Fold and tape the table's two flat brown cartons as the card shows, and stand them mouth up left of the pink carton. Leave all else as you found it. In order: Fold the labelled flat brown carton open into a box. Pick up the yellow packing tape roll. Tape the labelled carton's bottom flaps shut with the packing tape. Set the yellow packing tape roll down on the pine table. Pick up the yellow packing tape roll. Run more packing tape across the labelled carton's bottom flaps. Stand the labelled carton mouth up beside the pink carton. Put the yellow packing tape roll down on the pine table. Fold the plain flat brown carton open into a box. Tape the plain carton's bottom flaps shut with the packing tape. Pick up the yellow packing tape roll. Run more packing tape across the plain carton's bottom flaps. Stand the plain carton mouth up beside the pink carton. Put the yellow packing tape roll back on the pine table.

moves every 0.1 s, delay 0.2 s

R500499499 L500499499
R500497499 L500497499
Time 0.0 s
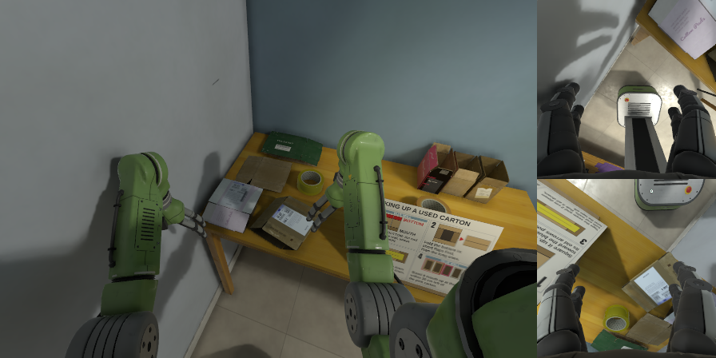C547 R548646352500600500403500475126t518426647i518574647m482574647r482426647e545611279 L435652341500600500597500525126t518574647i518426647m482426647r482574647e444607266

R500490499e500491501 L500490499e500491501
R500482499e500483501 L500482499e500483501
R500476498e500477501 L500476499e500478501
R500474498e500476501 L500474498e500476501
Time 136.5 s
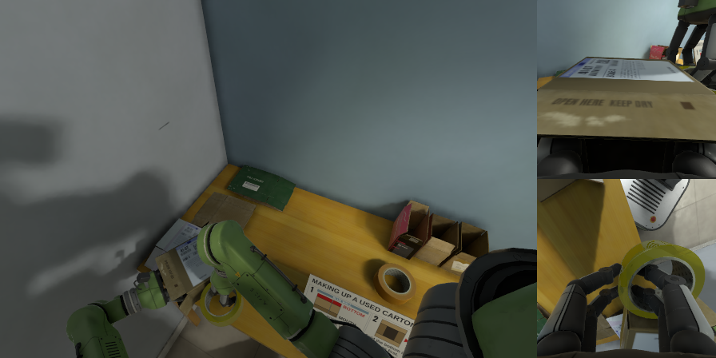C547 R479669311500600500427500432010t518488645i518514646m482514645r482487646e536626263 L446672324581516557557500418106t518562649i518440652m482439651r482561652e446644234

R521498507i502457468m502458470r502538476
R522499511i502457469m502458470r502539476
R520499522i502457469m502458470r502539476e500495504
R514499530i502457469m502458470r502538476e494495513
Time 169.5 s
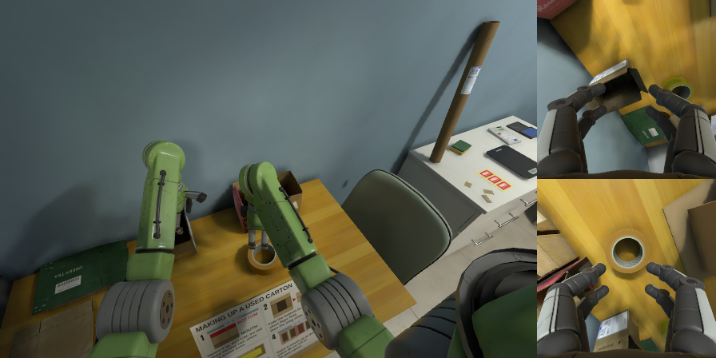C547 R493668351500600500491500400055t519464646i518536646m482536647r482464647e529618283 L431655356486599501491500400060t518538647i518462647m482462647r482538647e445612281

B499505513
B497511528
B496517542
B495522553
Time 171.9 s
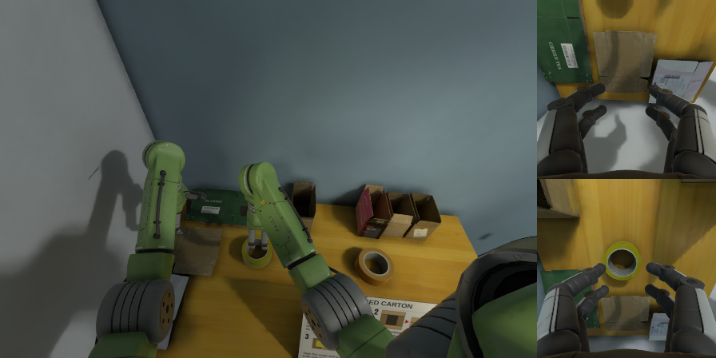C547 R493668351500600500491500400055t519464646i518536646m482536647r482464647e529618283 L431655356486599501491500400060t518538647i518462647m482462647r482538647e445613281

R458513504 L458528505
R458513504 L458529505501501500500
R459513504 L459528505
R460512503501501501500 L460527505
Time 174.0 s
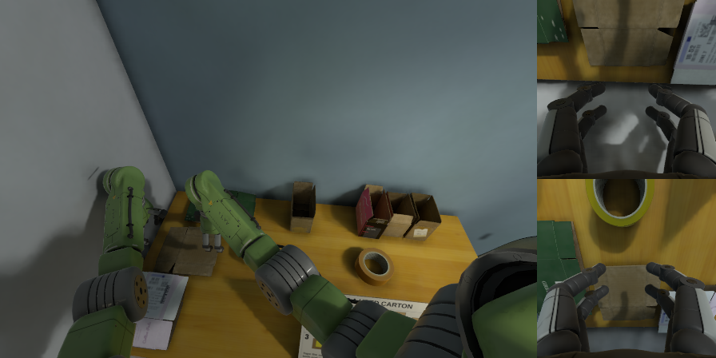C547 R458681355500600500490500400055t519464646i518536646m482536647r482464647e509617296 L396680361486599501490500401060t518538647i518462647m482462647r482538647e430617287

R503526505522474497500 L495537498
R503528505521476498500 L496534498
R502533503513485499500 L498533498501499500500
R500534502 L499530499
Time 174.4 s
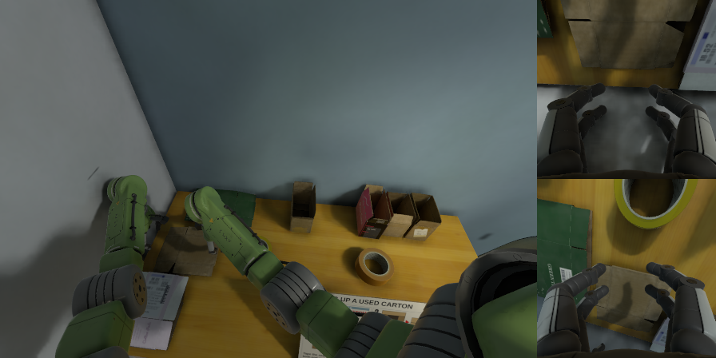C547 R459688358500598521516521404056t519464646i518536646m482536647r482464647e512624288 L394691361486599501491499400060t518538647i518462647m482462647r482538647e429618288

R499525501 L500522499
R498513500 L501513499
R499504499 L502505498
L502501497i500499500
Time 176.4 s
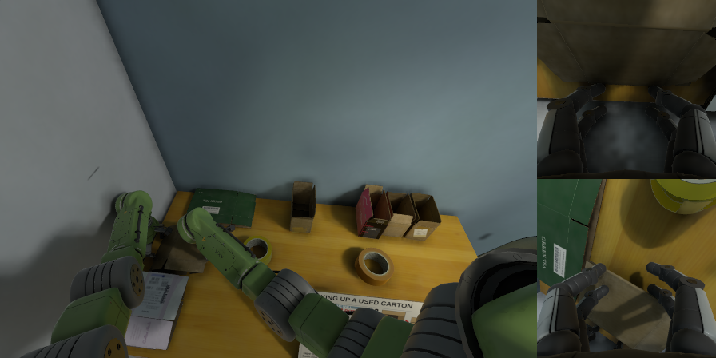C547 R450695360497594533530532410056t519464646i518536646m482536646r482463647e509626288 L392705362486599502491501400060t518538647i518462647m482462647r482538647e427617292

R499487500m500496500 L510499496499500495500
R495489500m500499500r500502500 L510500497499500495500
R492490500 L509500498499500496500t500501500
R491493500m500501500 L509500498499500496500
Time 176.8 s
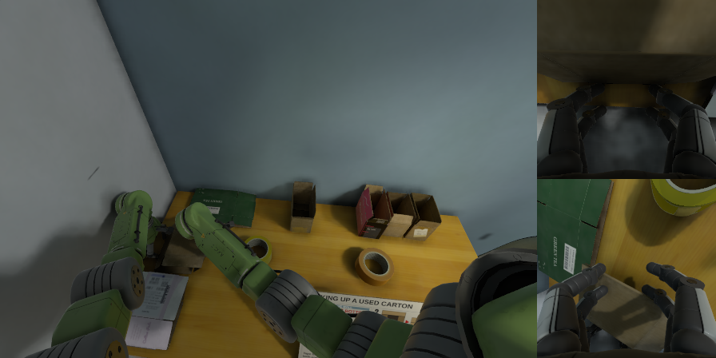C547 R449690360497594533529532410056t519464646i518536646m482530646r482463647e508624288 L396705361492600501491500400061t520538647i518461647m482462647r482538647e426616292

R490495500m500502500r500502500 L509500497499500495500
R492493500m500503500 L508496497500500495500t499500500
R496478500 L506480498500500497500
R500462498m500501500r500499500 L505463498i500501500
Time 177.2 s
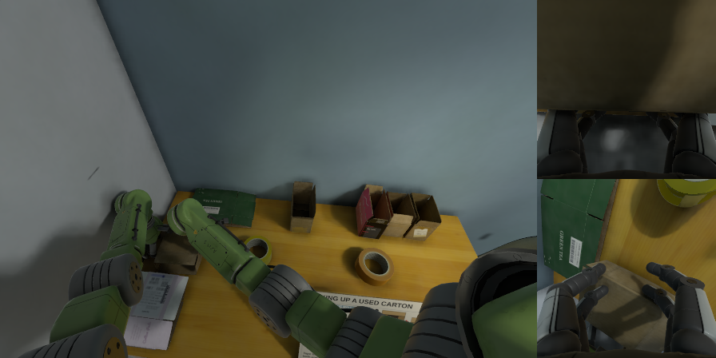C547 R445687361497594533529532410056t519464646i518536646m482533646r482464647e505622289 L399705360498600500491500400062t520539647i518461647m482462647r482538647e426616292

R507461490500504502500r500499500 L511460496500504500500e508507489
R515470481499508503500 L519469493500508501500t499499500
R526481468499515505500 L531480490499514501500i500501499
R534489456499521506500m500496500 L541488488499520501500
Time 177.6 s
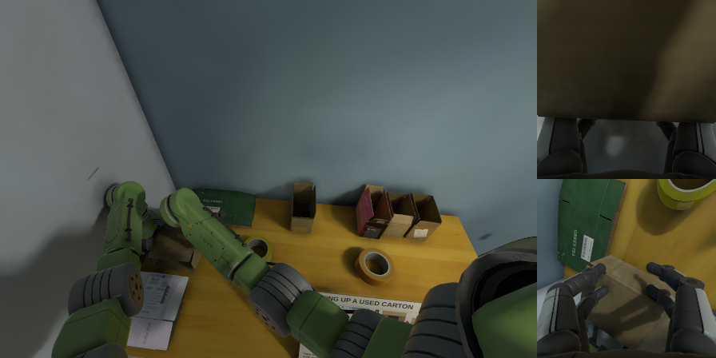C547 R446676359497594533527532409056t519464646i518536646m482538646r482464647e507620287 L401694360501600501488501401062t519539647i518461647m482462647r482538647e428618287

R537495450499523507500 L548494486500523501500
R537499449500524507500m500495500 L550498484500523501500
R535500450500524507500m500495500 L552499483499523500500t501499500
R533501451501524507500m500495500 L553500482499523500500
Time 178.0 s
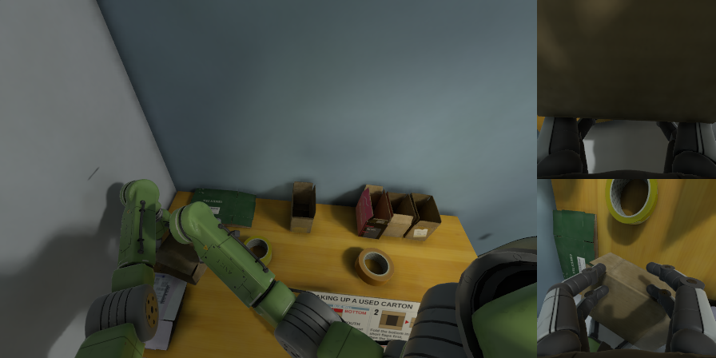C547 R459670342497594533500533405056t519464646i518536646m482538647r482464647e520627274 L416688355500600500461501408060t518538647i518462646m482462647r482538647e436624280

R532501452502524508500m500495500 L554500481500523500500
R531501452503524508500m500494500 L556500480500523501500
R529501453504523508500e545499475 L558500478500524501500e512506489
R526501457505522508500 L554500478500522500500i500500501e517509481
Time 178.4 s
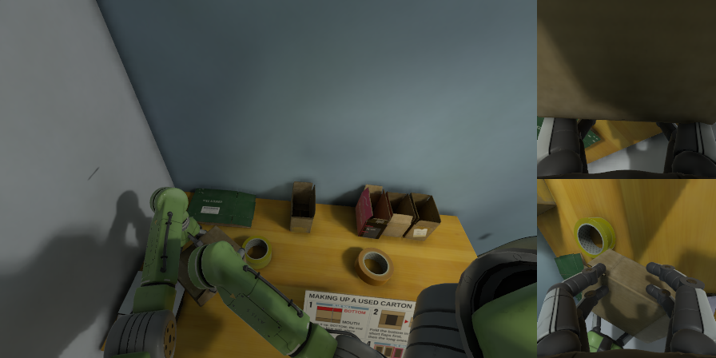C547 R474671321498594535465532412056t519464646i518536646m482538647r482464647e538633259 L438688348500600500431500427060t518538647i518462646m482462647r482538647e445629271

R516500474504514506500m500494500 L534500485501513500500
R505500492502506502500
hold
hold
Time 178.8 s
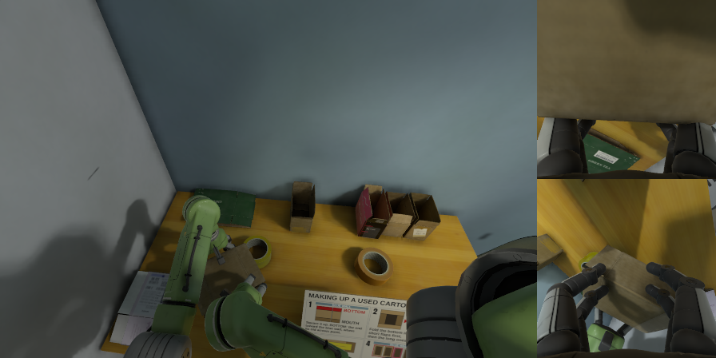C547 R484671304498591542439532428056t519464646i518536646m482537647r482464647e555633252 L458688341500600500413500451060t518538647i518462647m482462647r482538647e451632265

Rm500494499 L501500498
hold
L502499497
hold
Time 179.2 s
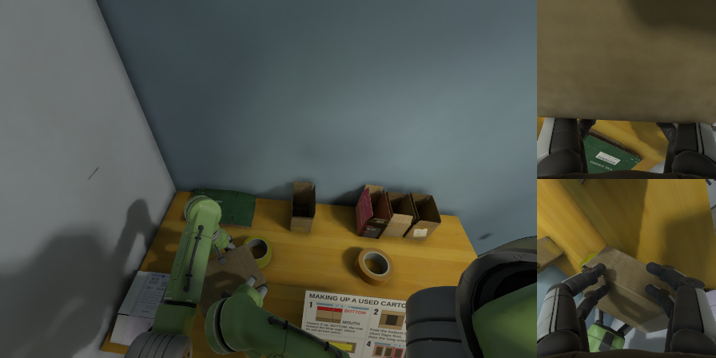C547 R485672303499591541439532428056t519464646i518536646m482536647r482464647e555633251 L458688341500600499413500451060t518538647i518462647m482462647r482538647e452632264

B499500500
Rr500501500 B497499500
Li500501499 B496498500
B496498500
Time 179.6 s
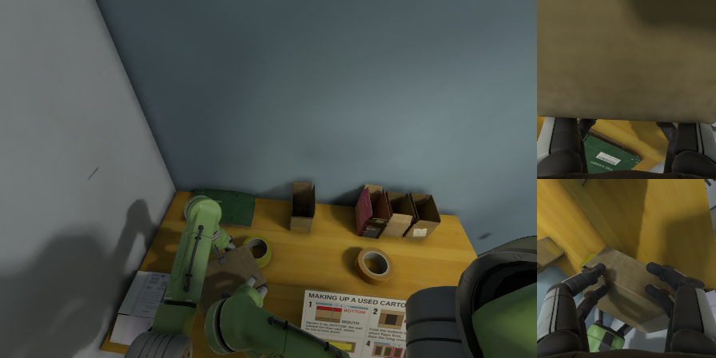C547 R485672303499591541439532428056t519464646i518536646m482536647r482463647e555633251 L458688341500600499413500451060t518538647i518462647m482462647r482538647e452632264

B495498500
B494498499
Lt501500500 B493498499
B492497500
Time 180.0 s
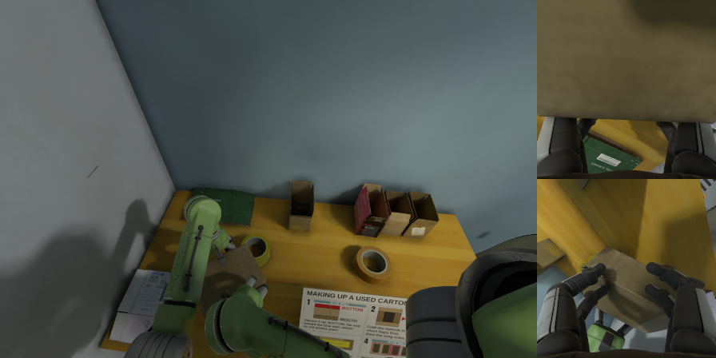C547 R485671303499591541439532428056t519464646i518536646m482536647r482463647e555633251 L458688341500600499413500451059t518538647i518463646m482462647r482538647e451632265

Rr500502500 Li500499500 B492497500
B492497499
B491496499
Lt500499500 B490496500
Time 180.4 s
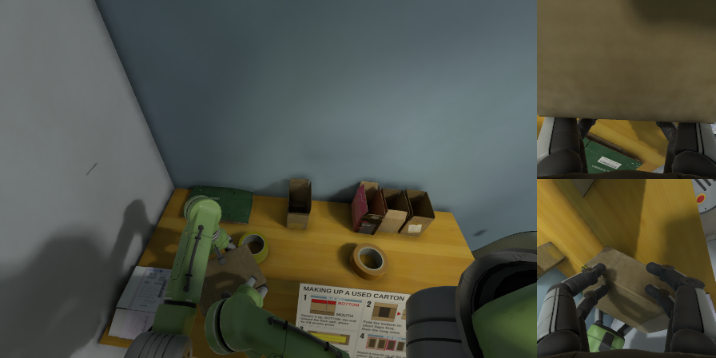C547 R485671303499591541439532428056t519464646i518536646m482536647r482464647e555633251 L458688341500600499413500451059t519538647i518463646m482462647r482538647e452632265

Li500499501 B490496500
B490496499
B490496499
Lt500499500 B490497499
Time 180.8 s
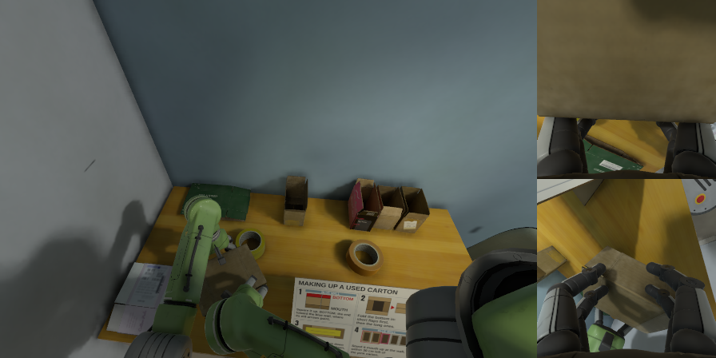C547 R485671303499591541439532428056t519464646i518536646m482536647r482464647e555633251 L458688341500600499413500451060t519538647i518462646m482462647r482538647e451632265

B491497500
B491496500
Lt500499500 B491496499
B491497499
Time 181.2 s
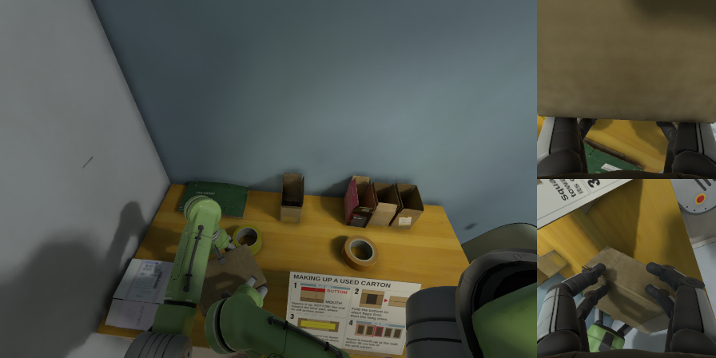C547 R485671304499591541439532428056t519464646i518536646m482536647r482464647e555633251 L458688341500600499413500451060t519538647i518462647m482462647r482538647e452632265

B492497500
B492497500
Li500500499 B493497499
B494498499
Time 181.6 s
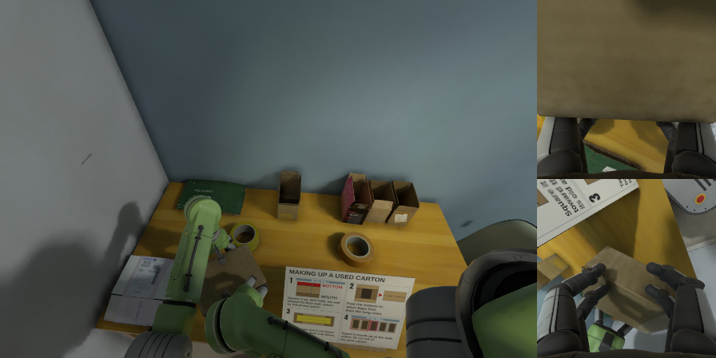C547 R484671304499591541439532428056t519464646i518536646m482536647r482464647e555633251 L458688341500600499413500451060t518538647i518462647m482462647r482538647e451632265

B495498500
B496499500
B497499500
Rm500494499
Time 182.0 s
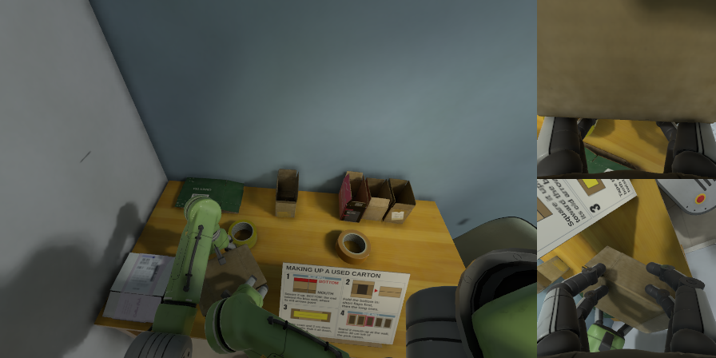C547 R485671304499591541439532428056t519464646i518536646m482536647r482464647e555633251 L458688341500600499413500451060t518538647i518462646m482462647r482538647e451632265

B499499500
B499499500
B497499500
Rr500502499 B495498500
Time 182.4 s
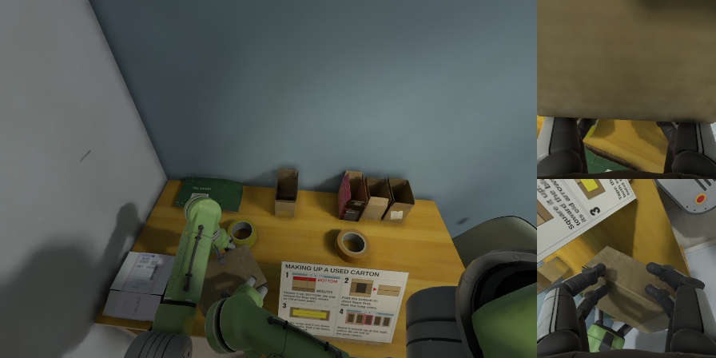C547 R485672304499591541439532428056t519464646i518536646m482536646r482464647e555633251 L458688341500600499413500451060t518538647i518462646m482462647r482538647e452632265

Li500500501 B493498499
B494498499
Rr500502500 B496499500
Rm500494500
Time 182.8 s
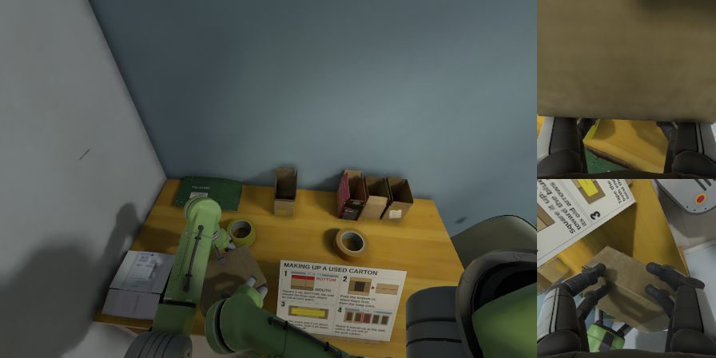C547 R485672303499591541439532428056t519464646i518536646m482536646r482464646e555633251 L458688341500600499413500451060t518538647i518462646m482462647r482538647e452632264

Rr500501501
hold
hold
hold
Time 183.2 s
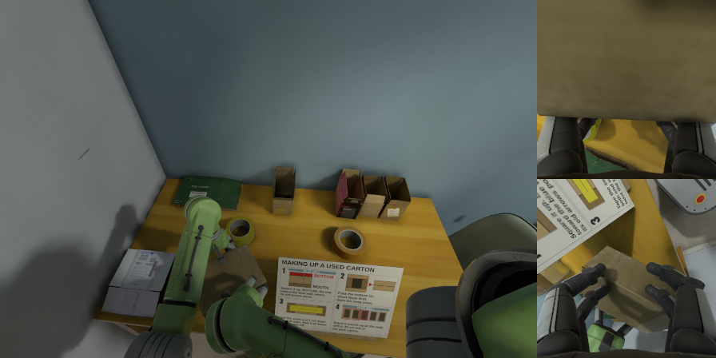C547 R484671304499591541439532428056t519464646i518536646m482536646r482465646e555633252 L458688341500600499413500451060t518538647i518462647m482462647r482538647e451632265

hold
Rr500499500 Li500500499
Lt500500499
hold
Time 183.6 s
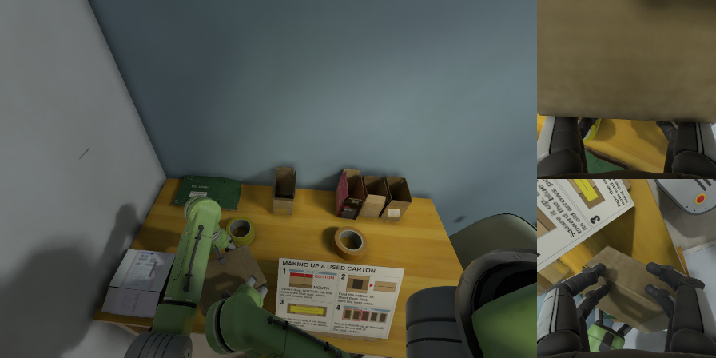C547 R485671303499591541439532428056t519464646i518536646m482536647r482465647e555633252 L458688341500600499413500451060t518538647i518462647m482462647r482538647e451632265

hold
hold
R500500502 L501501497t500500501
R502511501501502502500 L503512497
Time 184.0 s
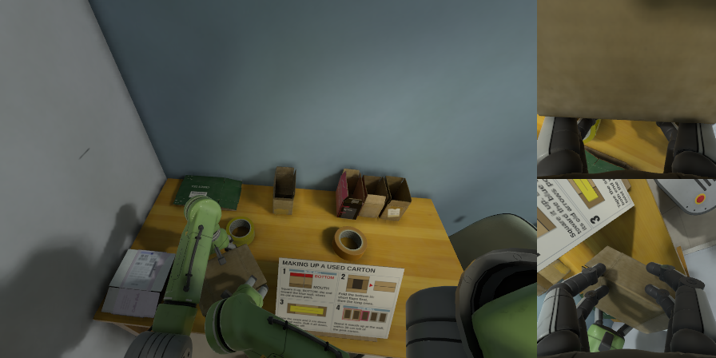C547 R485672303499591541439532428056t519464646i518536646m482536647r482464647e555633251 L458688341500600499413500451059t518538646i518463646m482462647r482538647e451632265

R504524501501503502500 L505525497
R503533501 L504534497
R501535502 L502536498
R499526502 L501527498t501500500i500499501
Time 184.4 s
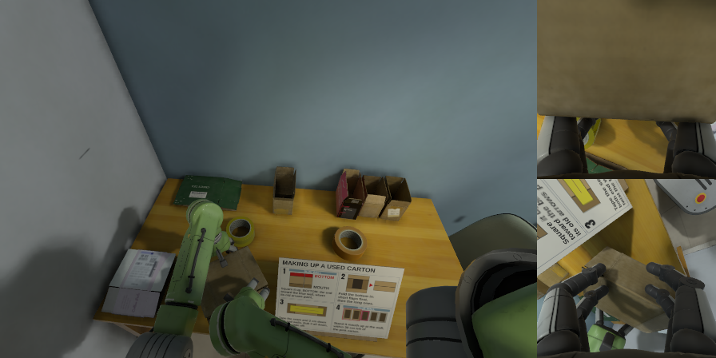C547 R486679303499591541437532429056t519464646i518536646m482536647r482464647e558635251 L459695341500600499413500451060t518538647i518462646m482462647r482538647e452634265

R499515502500501501500 L501516497
R498505503492501501500 L501507497
R497500504485501500500 L499501498t500497500i500503500m500503500r500497500
R497498504489501501500 L492492504t500491500i500509500m500505500r500495500
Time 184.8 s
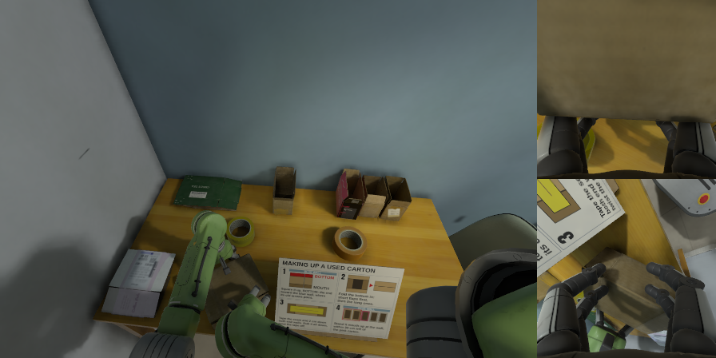C547 R486689303499592539437530428056t519464646i518536646m482536647r482464647e557637250 L459705341500600499413500451061t519538647i518461647m482462647r482538647e452636265

R498500503496501501500m500495499 L483484508501497499500t500490500i500510500m500505500r500495500
L467482499499490492500t500495500i500505500m500505500r500495500
Rm500498499r500503500 L453486485496482485500t500497500i500504500m500505500r500495500
Rm500499499 L452491476495477480500t500499500m500502500r500498500
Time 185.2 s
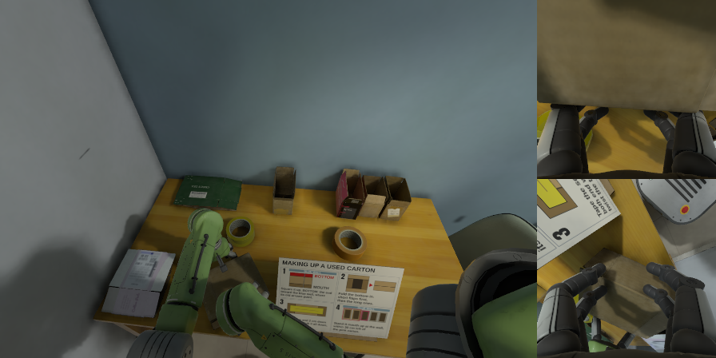C547 R485689305499596527437521425056t519464646i518536646m482532646r482462646e553637251 L454701343503600499415502448045t519530647i518469647m482466647r482534647e448634266

Rm500501500r500504500 L458495471494474477500t500486496i500520494m500518495r500482495
L466500464492471474500t500499500i500501500m500503500r500497500
Rm500502500 L475504460491469472500
Rm500502500r500503500 L486504460491467471500i500491502
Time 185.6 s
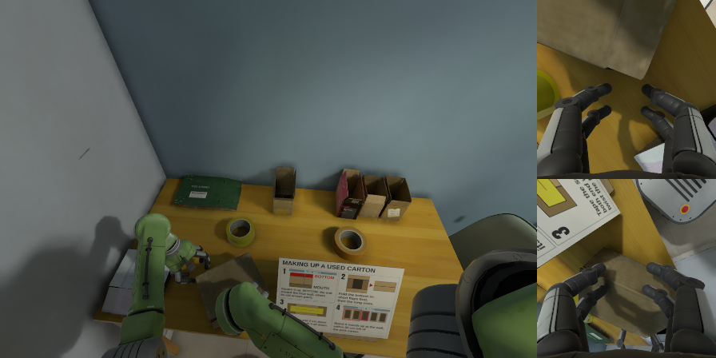C547 R485689305499596528437521425056t519464646i518536646m482532646r482463646e553637251 L436698332535594498443520421027t519522645i518479645m482476645r482524645e438634259

Rm500502501r500503501 L497503461492467470500
Rm500502501 L509501464492467470500
L520499467491467470500
Rm500501500 L527497470491468470500e526507463
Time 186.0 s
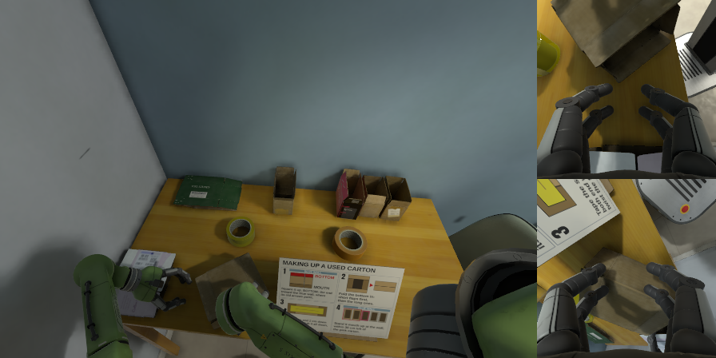C547 R485688305499596528437521425056t519464646i518536646m482535646r482465646e553637251 L432699315570570515498522403039t519528647i518472647m482473647r482527647e436635246

L531497474492470471500
L532501491497481478500
L532507508503494485500
L531510516506500488500
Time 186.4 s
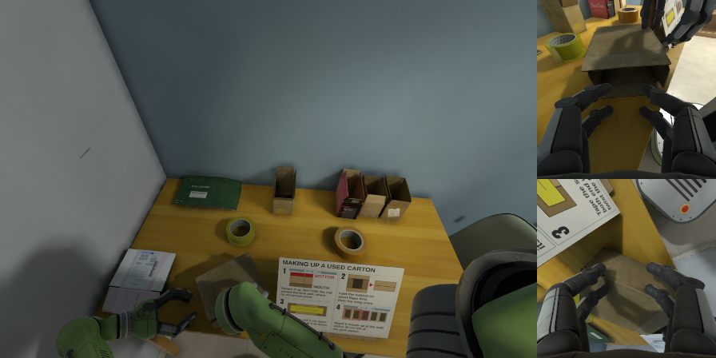C547 R485688305499596528437521426056t519464646i518536646m482536647r482465647e553637251 L444696305580540544548501412040t519528647i518472647m482473647r482527647e447638233

Rr500501500 L531511517506500489500
L533508518505500492500
Rr500500501 L535504518503500495500t500503500i500498500m500497500r500503500
L530502515t500508500i500492500m500492500r500508500
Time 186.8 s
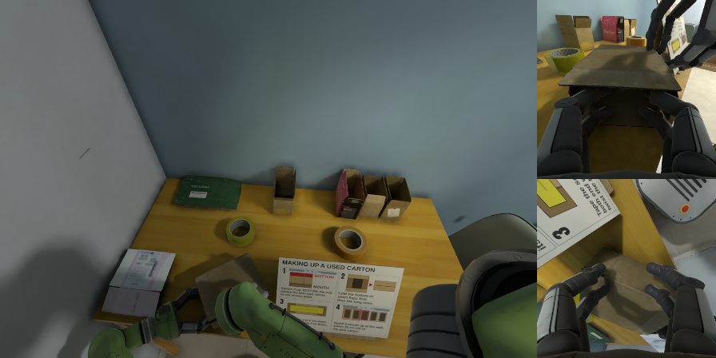C547 R485688305499596528437521426056t519464646i518536646m482536647r482465647e553637251 L457700312585522548550499413040t519528647i518472647m482472647r482527647e445641235

L521502510t500502500i500498500m500498500r500502500
L511501504t500506500i500494500m500494500r500506500
Rr500501500 Lt500511500i500491500m500491500r500509500
Lt500519499i500485500m500485500r500515500
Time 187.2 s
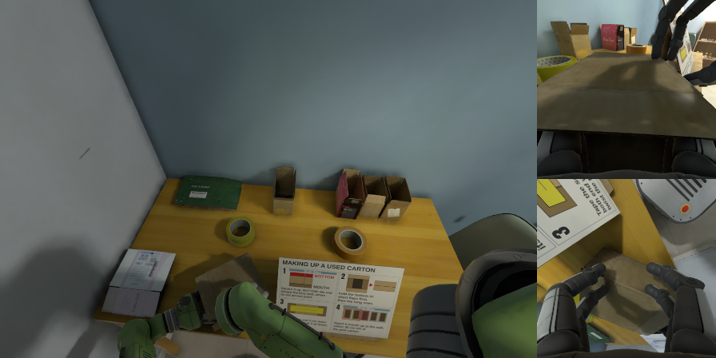C547 R485688305499596528437521426056t519464646i518536646m482536647r482464647e553637251 L467700318585518549550499413049t519533647i518467647m482468647r482532647e446641236

Lt500525498i500483500m500482500r500518500
Lt499529497i500482500m500481500r500519500
L502501498t499529495i500482500m500480500r500519500
Rm500499500 Lt499532492i500481500m500476498r500518499
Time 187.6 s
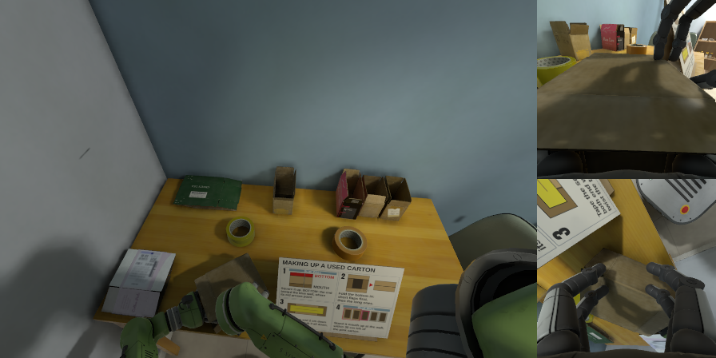C547 R485688305499596528437521425056t519464646i518536646m482537647r482464647e553637251 L468700318585518549550499413084t519552647i518452647m482452647r482548647e446641236

Rm500498500r500499500 Lt500528491i500474497m500470495r500521498
Lt500525493i500472495m500468492r500522497
Rm500498500 Lt500524493i500471492m500468489r500523494
Lt501523492i500471489m500469486r500523491
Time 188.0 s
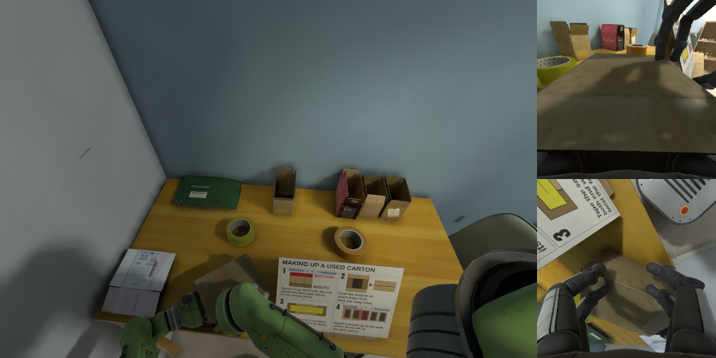C547 R485688304499596527437521425056t519464646i518536646m482537646r482464646e553637251 L467700318586518549550499413104t518562648i518442651m482441651r482560650e445642236

Rr500500501 Li500470487m500467485r500525490
Lt501524491i500468485m500465483r500527489
Li500466482m500463481r500530487
Li500464480m500461479r500532484
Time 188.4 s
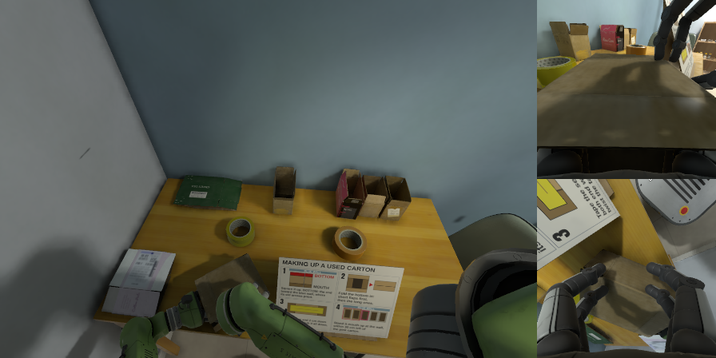C547 R485688304499596527437520425056t519464646i518536646m482536646r482464646e553637251 L467700318586518548549499413107t518562649i518439653m482439652r482562652e445642237

Lt501525490i500463479m500459477r500534482
Rr500501501 Lt501526490i500461477m500458475r500537480
Lt501527489i500461475m500456472r500539477
Li500463477m500457473r500541475
